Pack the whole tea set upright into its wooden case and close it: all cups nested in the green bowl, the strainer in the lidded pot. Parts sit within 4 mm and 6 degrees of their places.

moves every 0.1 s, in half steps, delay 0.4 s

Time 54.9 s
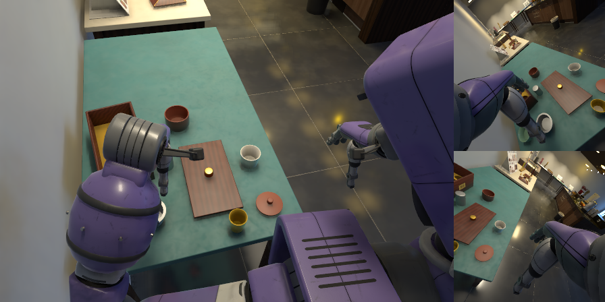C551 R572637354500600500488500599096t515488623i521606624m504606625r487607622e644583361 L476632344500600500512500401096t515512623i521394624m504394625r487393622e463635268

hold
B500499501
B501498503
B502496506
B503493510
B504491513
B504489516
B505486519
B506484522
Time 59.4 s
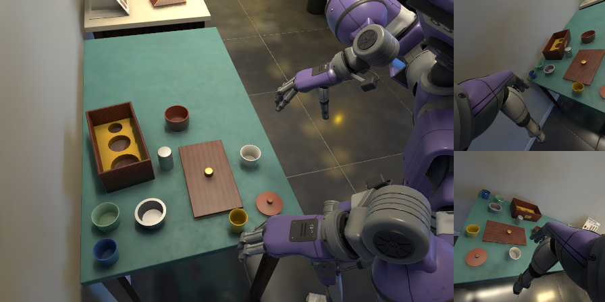C551 R555637394500600500403500523096t515488623i521606624m504606625r487607622e574583463 L532632300500600500597500478096t515512623i521394624m504394625r487393622e599635262

B512473540
B511474538
B511475536
B510477532
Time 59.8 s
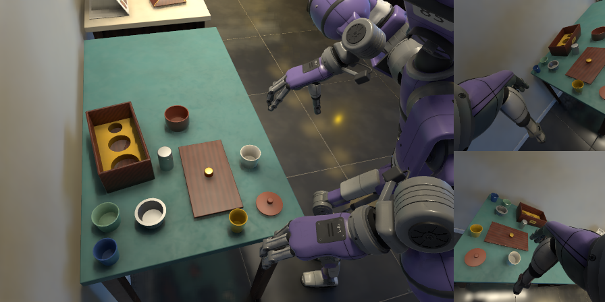C551 R551637396500600500400500508096t515488623i521606624m504606625r487607622e559583468 L541632300500600500600500492096t515512623i521394624m504394625r487393622e612635272

B509479530
B508481527
B507483525
B506486521
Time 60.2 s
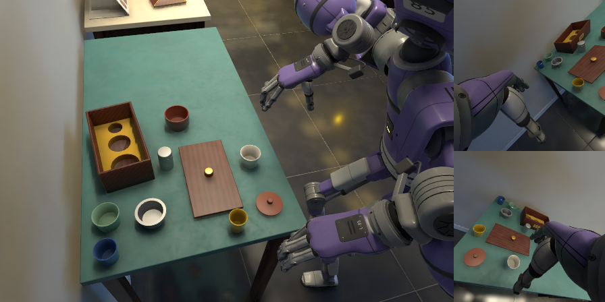C551 R546637398500600500400500496096t515488623i521606624m504606625r487607622e545583470 L549632301500600500600500504096t515512623i521394624m504394625r487393622e624635283

B505487519
B504490515
B503492512
B503494508
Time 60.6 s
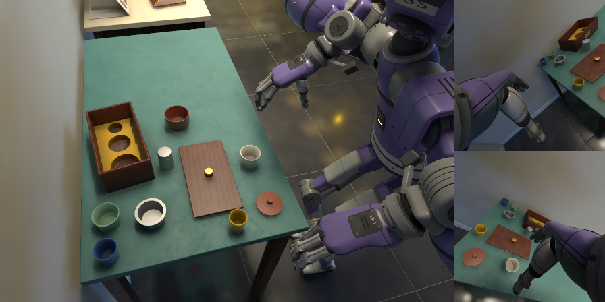C551 R544637398500600500401500489096t515488623i521606624m504606625r487607622e539583470 L553632302500600500599500511096t515512623i521394624m504394625r487393622e628635288

B502496505
hold
B502497502
B506493503
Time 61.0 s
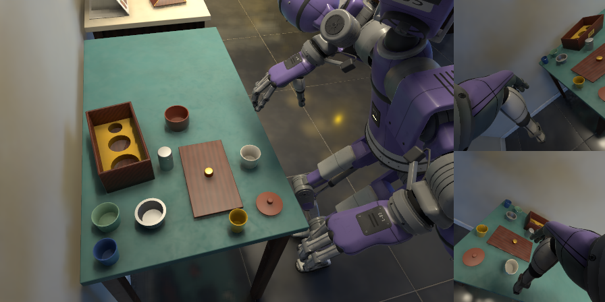C551 R542637399500600500401500484096t515488623i521606624m504606625r487607622e534583470 L556632303500600500599500516096t515512623i521394624m504394625r487393622e632635292

B511488506
B515483509
B519478511
B523474513
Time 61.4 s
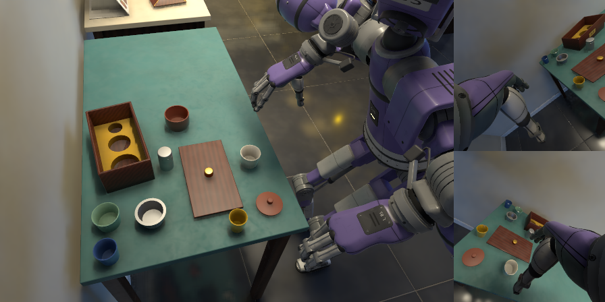C551 R542637399500600500401500483096t515488623i521606624m504606625r487607622e532583470 L556632303500600500599500517096t515512623i521394624m504394625r487393622e632635294

B526471515
B529468517
B531465518
B533464518
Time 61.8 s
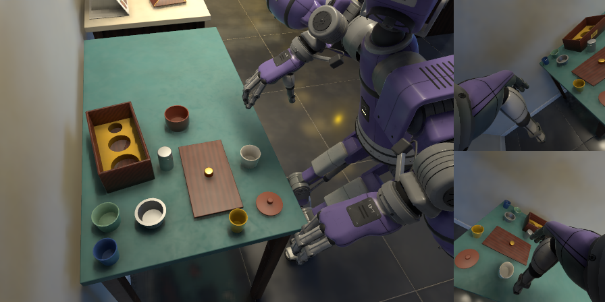C551 R535637402500600500402500481096t515488623i521606624m504606625r487607622e524583473 L552632307500600500598500519096t515512623i521394624m504394625r487393622e628635299

B534463519
B535462519
B534462519
B533463519
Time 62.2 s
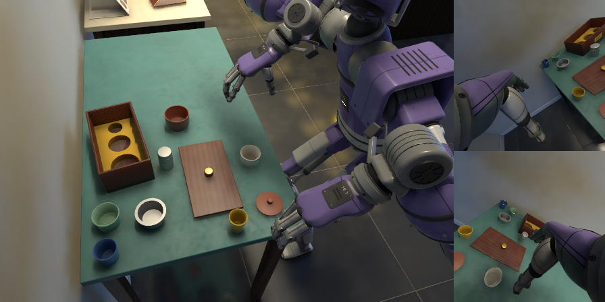C551 R522637409500600500403500477096t515488623i521606624m504606625r487607622e508583479 L543632314500600500597500524096t515512623i521394624m504394625r487393622e620635310

B532464519
B529468517
B527470516
B524473513
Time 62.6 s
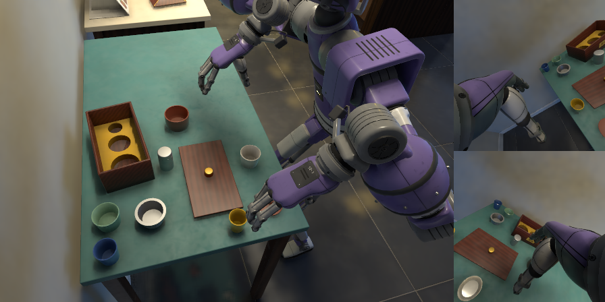C551 R504637417500600500404500471096t515488623i521606624m504606625r487607622e482583487 L531632324500600500596500530096t515512623i521394624m504394625r487393622e606635326

B521477511
B517481510
B513486508
B508490505
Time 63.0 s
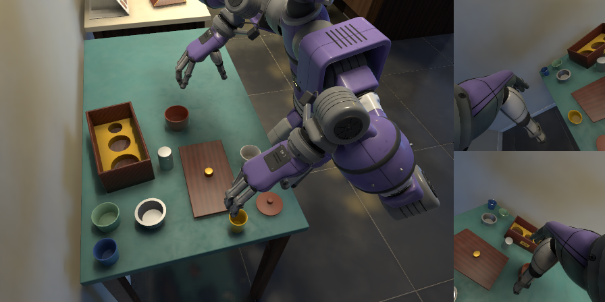C551 R491637421500600500406500466096t515488623i521606624m504606625r487607622e469583490 L522632330500600500594500534096t515512623i521394624m504394625r487393622e599635334

B504495502
hold
hold
hold
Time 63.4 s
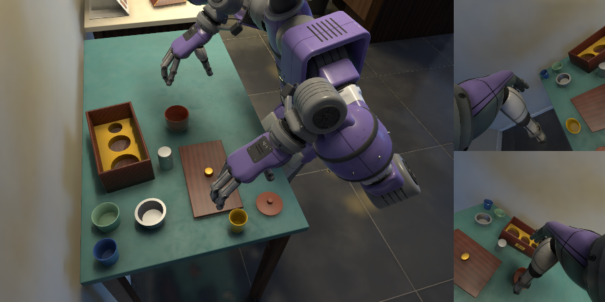C551 R482638424500600500407500463096t515488623i521606624m504606625r487607622e458583492 L516632334500600500593500537096t515512623i521394624m504394625r487393622e592635340

hold
hold
E495501
E476503
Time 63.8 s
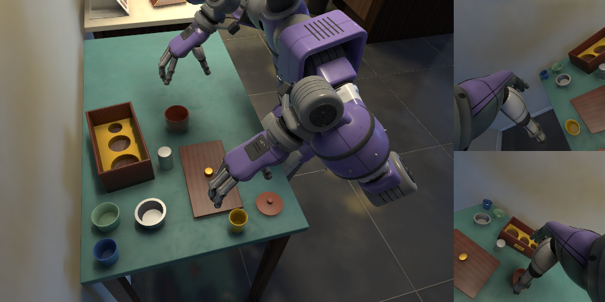C551 R481637425500600500407500463096t515488623i521606624m504606625r487607622e457583493 L515632334500600500593500537096t515512623i521394624m504394625r487393622e592635341

E450505
E433507
E438506
E460504
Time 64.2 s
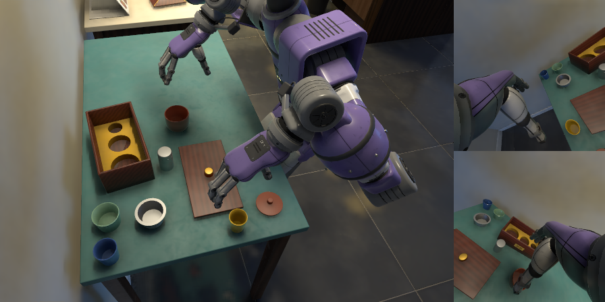C551 R481637425500600500407500463096t515488623i521606624m504606625r487607622e457583493 L515632334500600500593500537096t515512623i521394624m504394625r487393622e592635341

hold
hold
hold
hold
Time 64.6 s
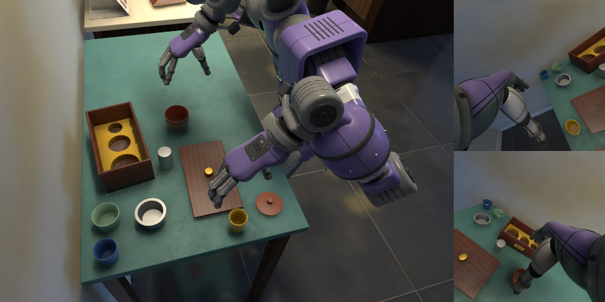C551 R481637425500600500407500463096t515488623i521606624m504606625r487607622e457583493 L515632334500600500593500537096t515512623i521394624m504394625r487393622e592635341

hold
hold
hold
L497502500
L494506500503498500500
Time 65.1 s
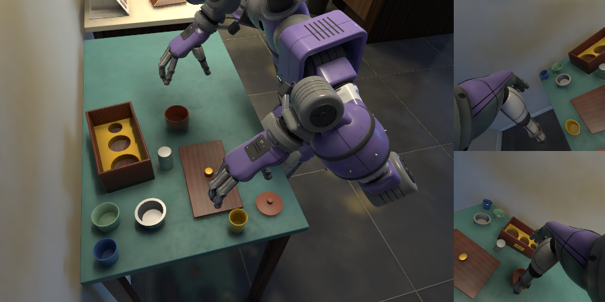C551 R481637425500600500407500463096t515488623i521606624m504606625r487607622e457583493 L515632334500600500593500537096t515512623i521394624m504394625r487393622e592635341

L489510500504498502500e492508500
L482514501506498500500e487512498
L474520502507496502500e482514498
L469524504508496503500e480516499
L464526506510496502500e476518498
L456528508510496502500e470518497
